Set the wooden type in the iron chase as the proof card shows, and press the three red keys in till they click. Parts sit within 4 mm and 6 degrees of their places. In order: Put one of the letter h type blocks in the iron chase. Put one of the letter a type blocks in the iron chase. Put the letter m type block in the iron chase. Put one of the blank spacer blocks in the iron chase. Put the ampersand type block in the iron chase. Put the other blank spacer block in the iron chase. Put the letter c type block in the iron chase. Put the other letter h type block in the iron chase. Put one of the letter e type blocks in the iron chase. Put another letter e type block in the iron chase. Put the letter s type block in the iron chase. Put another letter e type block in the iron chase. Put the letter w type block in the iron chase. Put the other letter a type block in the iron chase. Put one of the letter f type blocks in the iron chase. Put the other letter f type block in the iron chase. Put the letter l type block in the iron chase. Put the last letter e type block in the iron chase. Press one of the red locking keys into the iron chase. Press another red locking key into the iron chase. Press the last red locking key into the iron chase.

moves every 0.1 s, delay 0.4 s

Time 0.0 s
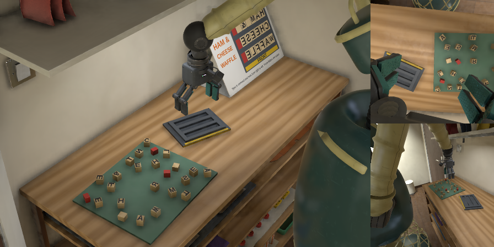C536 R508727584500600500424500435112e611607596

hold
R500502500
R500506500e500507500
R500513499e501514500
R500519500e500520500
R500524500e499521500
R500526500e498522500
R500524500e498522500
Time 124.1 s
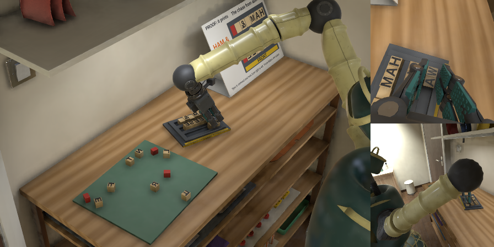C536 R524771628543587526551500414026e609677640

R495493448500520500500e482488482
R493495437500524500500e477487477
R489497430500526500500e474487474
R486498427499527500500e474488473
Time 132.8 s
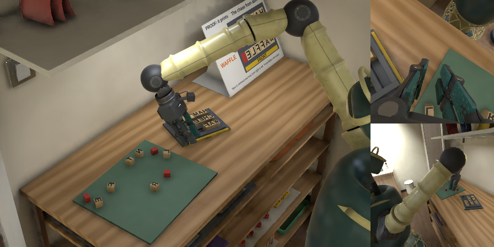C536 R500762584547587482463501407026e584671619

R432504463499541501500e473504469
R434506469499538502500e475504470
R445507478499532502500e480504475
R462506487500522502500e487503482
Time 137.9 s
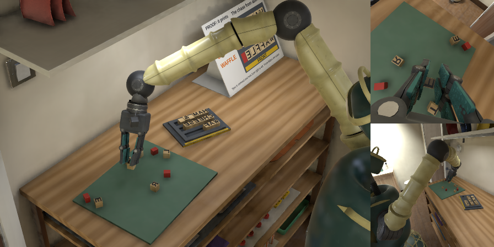C536 R459761562484586452405499531021e578661599

R548500553501519499500e551484506
R549502554501518499500
R548504554501518499500
R546506550501517499500
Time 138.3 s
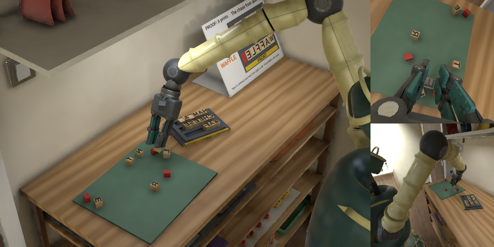C536 R479761584471586458417500556021e601653607

R537507540501513499500
R524506528501509499500e519498501
R512504516501505499500
R504501506
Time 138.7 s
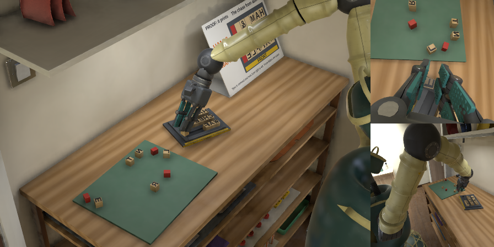C536 R497762604462586466433500575021e623647611

hold
hold
R500500500
R500504500
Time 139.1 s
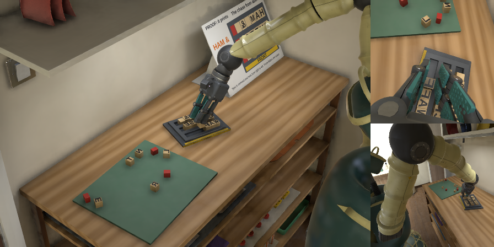C536 R512765620457586474448500585021e633646612

R499510500
R499514500
R499513500
R501510500
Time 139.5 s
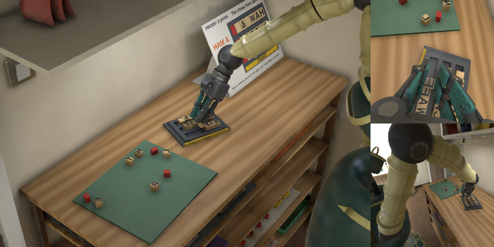C536 R512765621457587474448500586021e633646611

R502508501
R502506501
hold
R501502500
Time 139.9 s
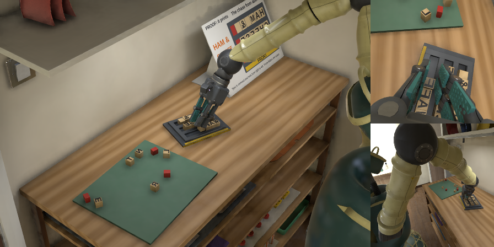C536 R512769621457587474448500585021e631648613

hold
hold
R501502500500500500510
R500502500500500500505
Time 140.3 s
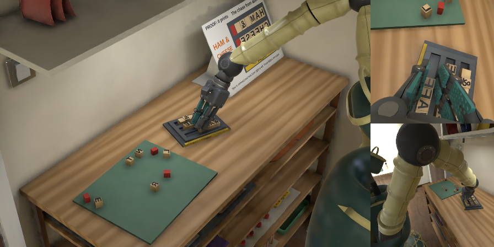C536 R512772621457586474448500585021e630648615

hold
R500499500
R500493500
R500482500
R498478497500499500500
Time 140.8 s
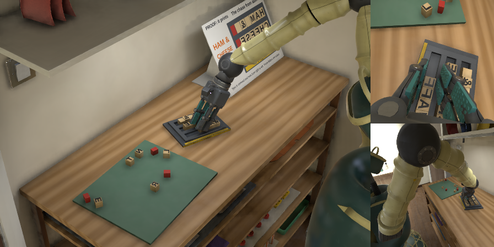C536 R512772621457586474448500585026e631649615

R495483493500496499500
R489490486500491499500
R482492477500486500500e489506507
R476492468500479500500e480511512
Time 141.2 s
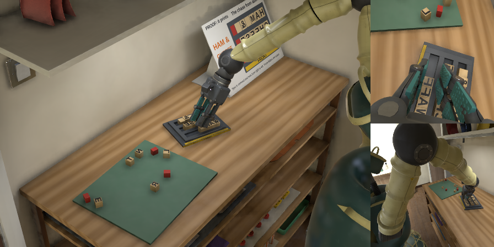C536 R512767621457586474448500585026e632647613

R470495460500472500500e469516515
R466498456500467500500
R466500456500465500500
R470502460499466501500
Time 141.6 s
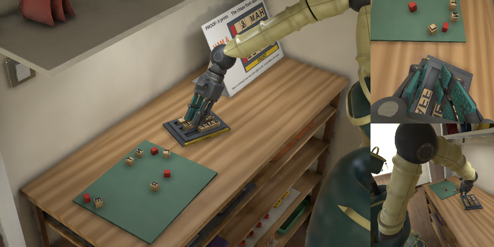C536 R507763613462587467435500576026e630647612

R473505466499468501500
R479508475499475500500
R485508483499483500500e472517504
R492505491500491501500e485511504
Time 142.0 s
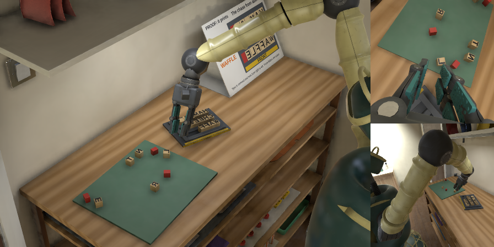C536 R493762595482587454407500536026e613654617

R497502497500497501500
hold
hold
hold
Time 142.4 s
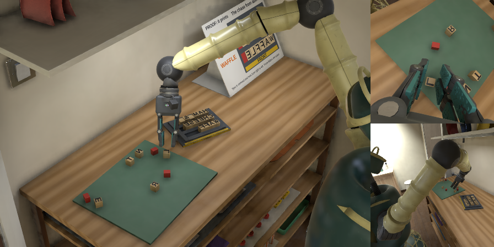C536 R485765585498587450400500504026e596663618

R501500501
hold
R501500501
hold
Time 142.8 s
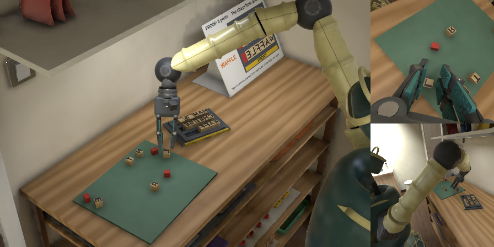C536 R484765585498587450400500503026e594664619

hold
hold
R499505501500500500504
R498511501
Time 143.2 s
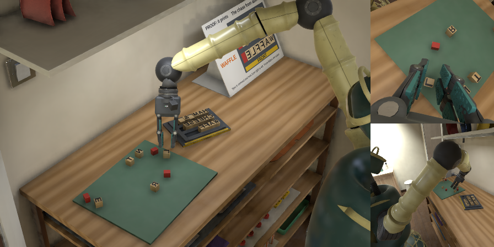C536 R485765585498587450400500503026e595664619

R498514501
R499513500
R500510499
R500508500
R500504500
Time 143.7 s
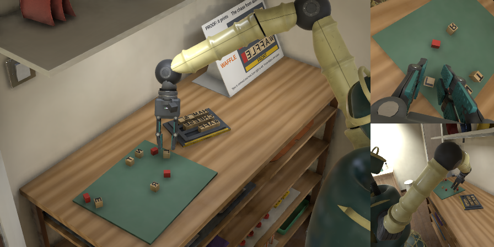C536 R484768586498587450400500503030e594665620

hold
hold
hold
hold
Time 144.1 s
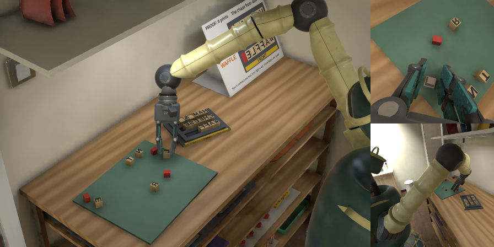C536 R484773586498587450400500503030e592666620

R499500499
hold
R499500499
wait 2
R500499500500500500484
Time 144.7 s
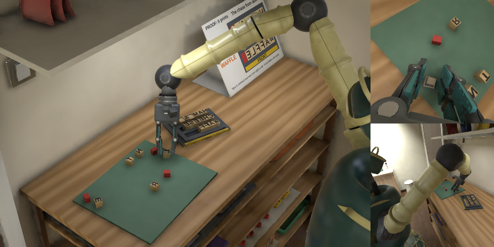C536 R484773586498587450400500503030e592667620

hold
hold
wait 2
R500500499500500500492
R500494499
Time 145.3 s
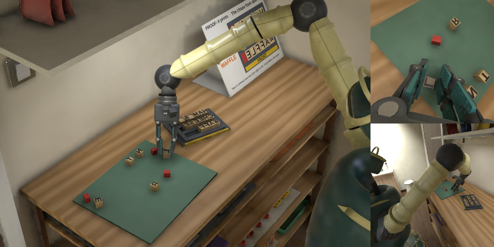C536 R484772586498587450400500503022e592667620

R500483499
R501477501500501500500
R503481502500503500500
R506487506500508500500
R510490511500515499500e523489501
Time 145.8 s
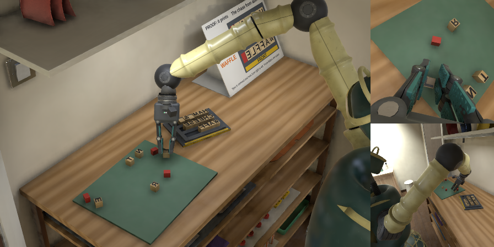C536 R484771586498587450400500503021e592666620

R515492518500522500500e531486501
R520495526500528500500
R524497531500532500500
R527499537500534500500
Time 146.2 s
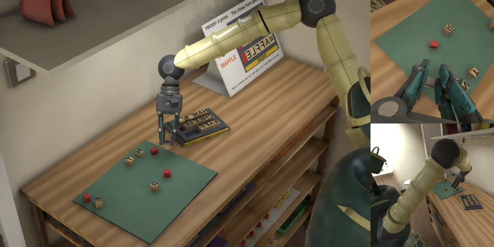C536 R485763588494587450401500512021e597662618

R529502541500534500500
R530505542500532499500e534482485
R525507535501525499500
R517508524501517499500
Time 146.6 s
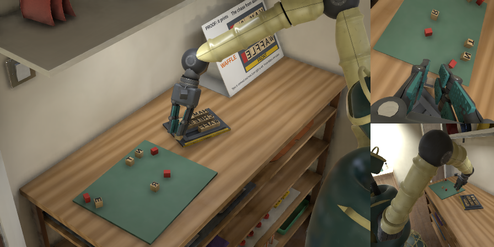C536 R494762599474586457415500552021e613654617

R509506512501509499500
R503503504
R501501501501501500500
R500500500
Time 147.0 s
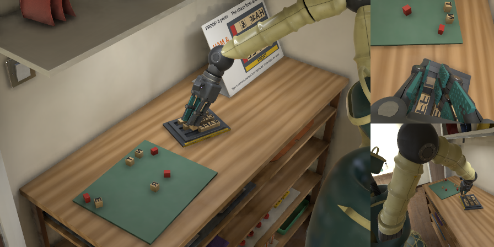C536 R505763615459586470441501581021e628647612

hold
R500503499
R500510500
R499514500
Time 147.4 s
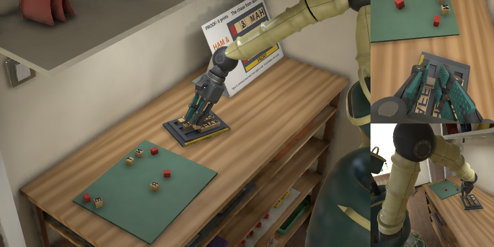C536 R507765618457587474449500586021e629646610

R499514500
R501511500
R503508501
R503505502
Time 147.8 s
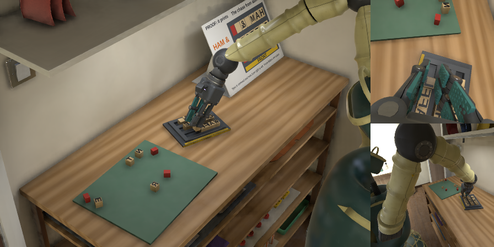C536 R507768618457587474449500586021e628646611

hold
hold
hold
R500502500500500500510
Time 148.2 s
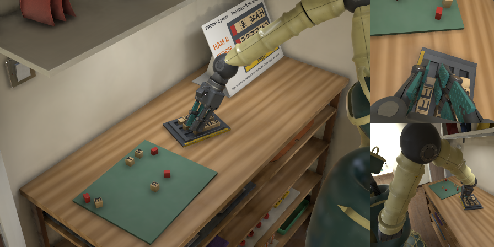C536 R508772618457586474449500586021e626648613

R500502500500500500505
hold
R500500499
R500493499
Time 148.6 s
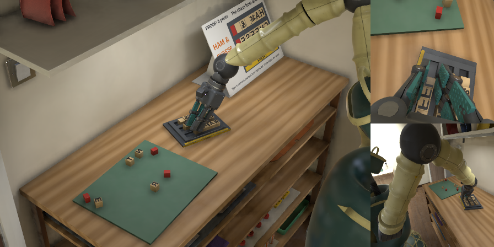C536 R508772619457586474449500586021e627648613

R500482500
R499478497500499500500e508494493
R495484492500497500500e503497496
R488491486500495500500e493500497
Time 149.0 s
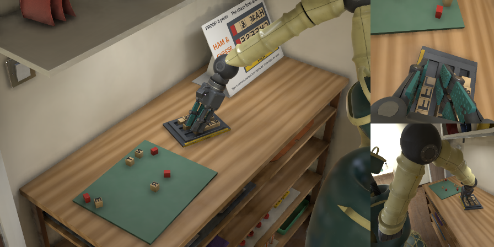C536 R508772619457586474449500586026e626649614

R481494476500491499500e485502498
R474493464500487500500
R467494455500483500500
R462495449500481500500
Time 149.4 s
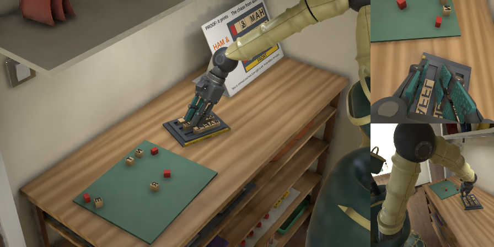C536 R507765617457586473446500584026e629646611

R459497446500480500500e457512499
R460498446499479501500
R461499448499478501500
R462499448499478501500
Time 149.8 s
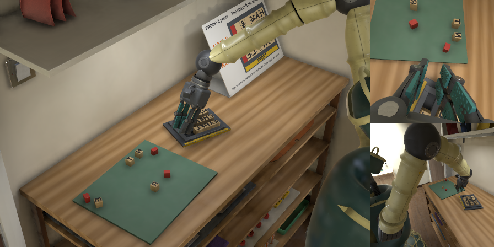C536 R495762600465587465430500571026e619648609

R462500448499478500500
R463500451499478500500e451522489
R463500454500479501500e452524488
R464500456500479501500
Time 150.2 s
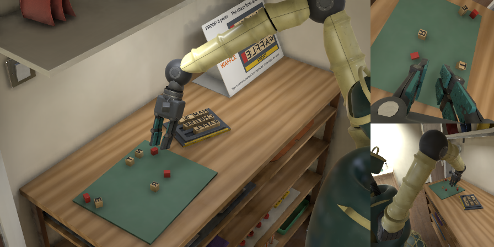C536 R478762577478587456411500545026e599653607

R465501457499479501500
R465502459499479500500
R464503461500479500500
R465505463500480501500
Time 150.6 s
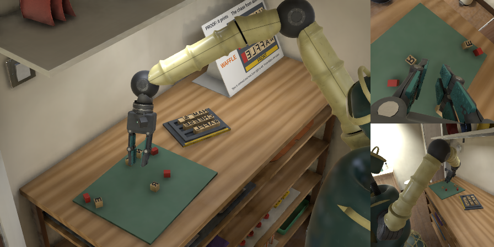C536 R462762556493587451401500514026e578662601

R468507466499481501500
R474507474499484500500e465534477
R482506483500490500500e477525484
R490503491500495501500
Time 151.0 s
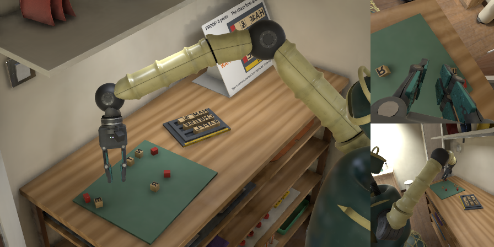C536 R447762539509587451402501482026e557674590

R497500496500498501500
R499500499
hold
hold
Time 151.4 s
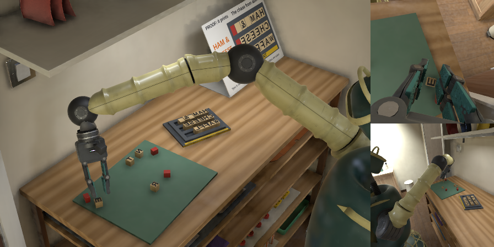C536 R437765529519587454407501463026e542688580

R501500501
R501500501500500500504
R499505500
R498510499
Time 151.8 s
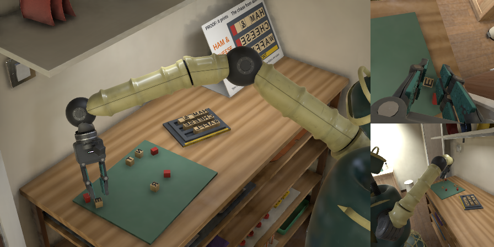C536 R436765528519587454408500462026e541689579

R498513499
R499513499
R500511500
R500507500
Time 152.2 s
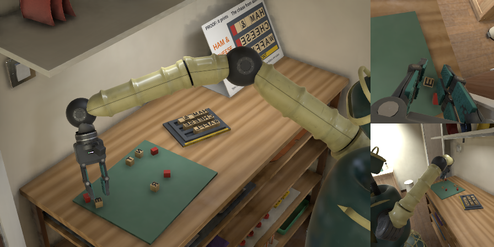C536 R436767528519587454408500462030e541690579

R500503500
hold
hold
hold
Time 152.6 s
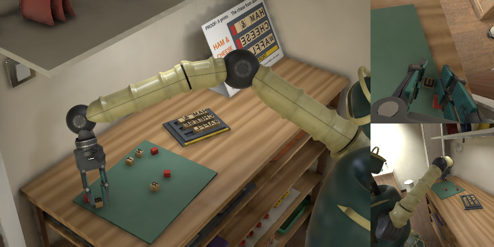C536 R436772528519587454408500462030e539692579

R501500500500500500484
hold
hold
hold
R500493500
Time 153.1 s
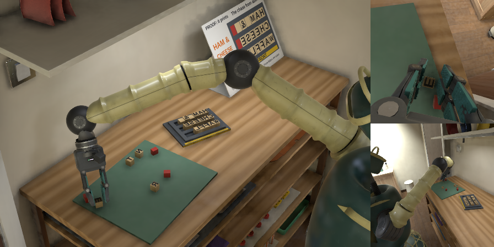C536 R436772528519587454408500462030e539692579

R500482500500500500492
R502477501500501500500
R505481503500503500500
R510489509500507500500
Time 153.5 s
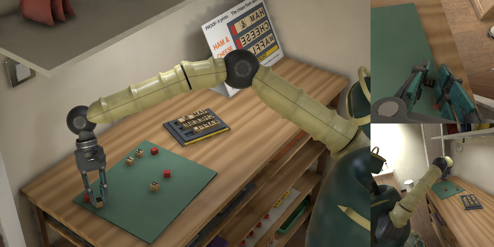C536 R436772528519587454408500462021e539692579

R516492516500511500500
R524492525500515500500e532472528
R530493531500518500500
R534495538499522500500
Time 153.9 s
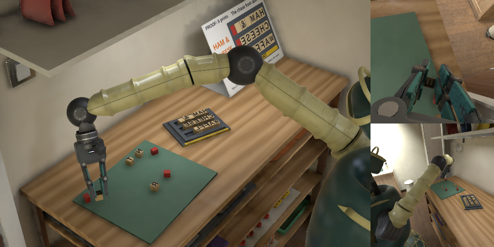C536 R437765529518587454407500464021e542688579

R537496542500523500500
R538497545500524500500
R538499548500524499500e553472524
R538500551500524499500e552476521
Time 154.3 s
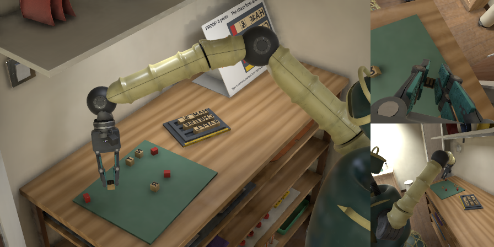C536 R446762539508587451401500484021e555676589

R538500553501524499500e553476516
R539499553501524499500
R540499554501523499500
R541501557500523500500
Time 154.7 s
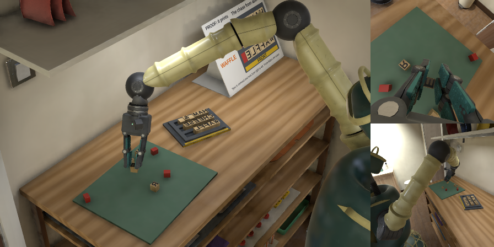C536 R462761558489586450402500520021e577662601

R542502560500524500500e549484504
R542504558501523499500e544487501
R540506555501521499500e538489499
R532506545501517499500e528492498
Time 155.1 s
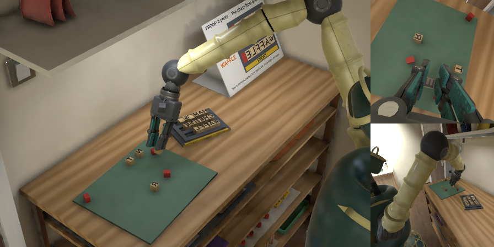C536 R479761581473586457416500554021e600653608

R521505531501512499500e516495497
R511504516501506499500e507496496
R504502505501502499500e501498497
R500500501
